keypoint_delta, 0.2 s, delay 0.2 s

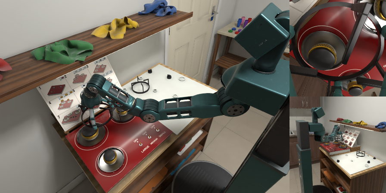R -289 660 610, -1 100 5, 90 3 -43, 148, tips 0 -87 150, 76 44 150, -75 43 150. Base. Camera 834, -4 67 74, 100 6 0

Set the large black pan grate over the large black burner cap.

R465551453497504466505497514t500520505i485482506m513483506 B500500500
